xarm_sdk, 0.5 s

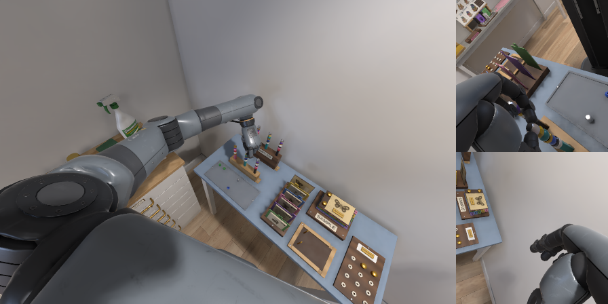R 254 -682 1361, -26 -12 -96, 93 24 -28, 96, tips 17 -13 122, 29 106 123, 6 107 125, -18 107 121. L 571 107 959, 1 0 -100, 68 73 1, 2, tips 17 -33 107, 25 -57 109, 6 -45 63, -13 -42 57. Base. Head 22 53. Camera 119 27 1559, 56 23 -80, 37 -93 0
right.set_servo_cartesian([253.6, -681.7, 1361.3, -163.9, 2.8, 105.1])
right.set_gripper_position(850)
right.move_thumb(16.8, -12.7, 121.9)
right.move_index(29.1, 106.0, 123.5)
right.move_middle(5.6, 107.0, 124.6)
right.move_ring(-18.0, 106.8, 121.1)
left.set_servo_cartesian([570.6, 107.3, 959.4, 179.7, 0.5, 137.3])
left.set_gripper_position(16)
left.move_thumb(16.6, -32.6, 107.3)
left.move_index(24.8, -56.9, 109.3)
left.move_middle(5.6, -44.8, 63.2)
left.move_ring(-13.5, -42.1, 57.0)
base.move(0.0, 0.0, 0.0)
head.move(21.8, 52.9)

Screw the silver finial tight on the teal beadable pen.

right.set_servo_cartesian([253.3, -681.3, 1361.5, -163.9, 2.8, 105.1])
right.move_index(29.1, 105.9, 123.5)
left.set_servo_cartesian([574.6, 109.2, 958.8, 179.3, 0.7, 165.7])
left.set_gripper_position(90)
left.move_thumb(17.4, -26.8, 107.3)
left.move_index(26.0, -64.8, 109.4)
left.move_middle(5.6, -43.8, 67.2)
left.move_ring(-13.5, -41.1, 60.0)
